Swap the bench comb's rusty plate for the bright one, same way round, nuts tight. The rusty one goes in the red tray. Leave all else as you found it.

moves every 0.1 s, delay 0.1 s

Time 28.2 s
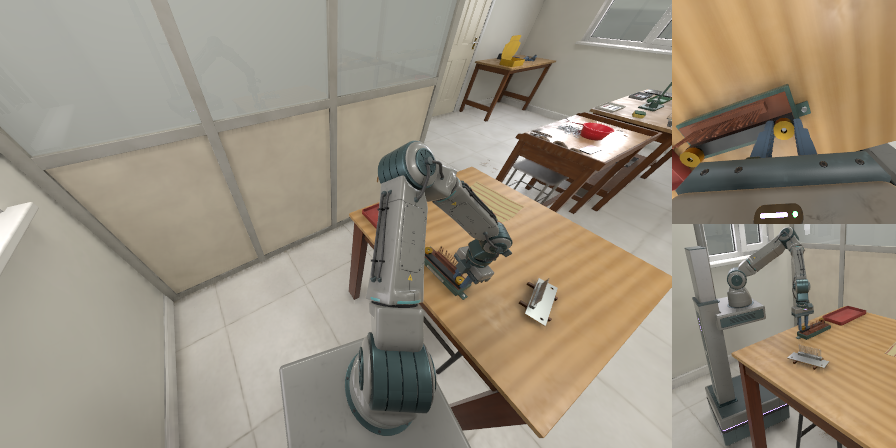C545 R606675353500600500529500404027e536565355

R499500501501446500500
R499500501501440500500
R499500501501439501500
R499500500501439501500
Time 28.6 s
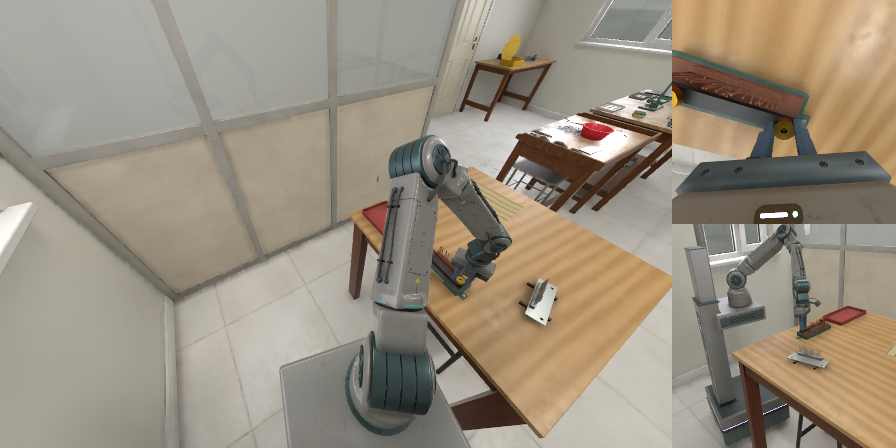C545 R606675353501600500590499457027e542557348

R499500500500439501500
R499500500500439501500
R499500500500439501500
R499500500500439501500
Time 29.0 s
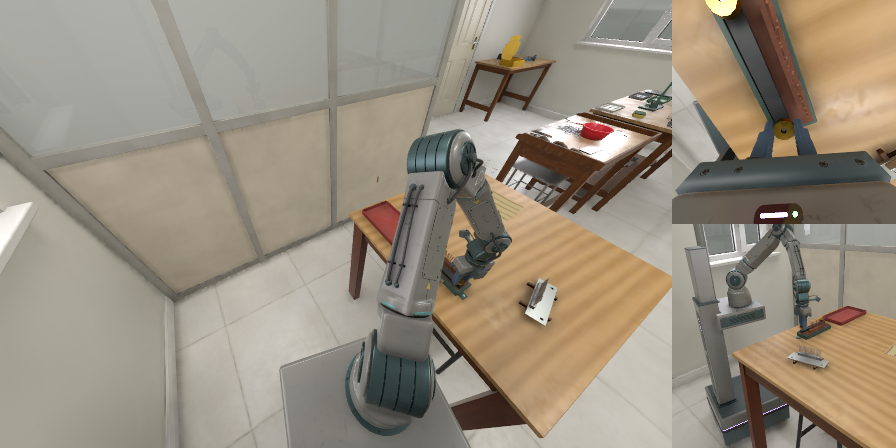C545 R606675353501600500595499530027e546553343

R499500499500439502500
R499500499500439502500
R499500499500439501500
R499500499500439501500
